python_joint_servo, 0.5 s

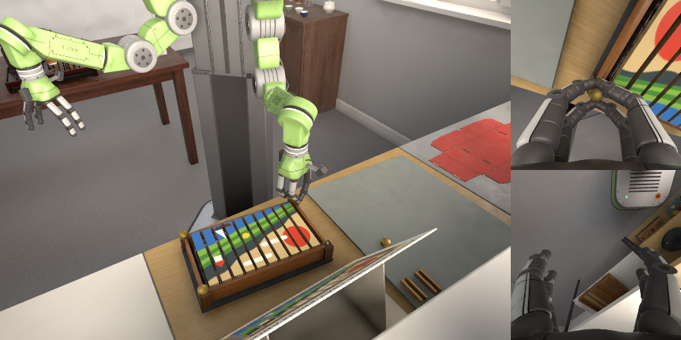R joints 35 -41 90 68 107 162 -18, 349 -386 235, 0 0 -100, 0 100 0, 126, tips 18 -74 147, 18 74 147, -18 74 147, -18 -74 147. L joints 27 -37 41 100 132 132 -100, 304 313 77, 0 0 -100, 91 -42 0, 0, tips 19 4 147, 18 -6 147, -18 -5 147, -18 6 146. Torso joints 740. Base. Camera 1009 426 721, -75 -24 -61, -28 96 -3
right.servo_j([0.614, -0.717, 1.578, 1.192, 1.876, 2.830, -0.309])
right.gripper.move(0.126)
right.move_thumb(0.018, -0.074, 0.147)
right.move_index(0.018, 0.074, 0.147)
right.move_middle(-0.018, 0.074, 0.147)
right.move_ring(-0.018, -0.074, 0.147)
left.servo_j([0.478, -0.649, 0.724, 1.748, 2.303, 2.297, -1.748])
left.gripper.move(0.000)
left.move_thumb(0.019, 0.004, 0.147)
left.move_index(0.018, -0.006, 0.147)
left.move_middle(-0.018, -0.005, 0.147)
left.move_ring(-0.018, 0.006, 0.146)
torso.move(0.740)
base.move(0.000, 0.000, 0.000)

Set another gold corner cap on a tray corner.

left.servo_j([0.477, -0.647, 0.716, 1.748, 2.311, 2.286, -1.740])
left.move_thumb(0.018, 0.007, 0.146)
left.move_index(0.018, -0.005, 0.145)
left.move_middle(-0.018, -0.005, 0.145)
left.move_ring(-0.018, 0.006, 0.144)
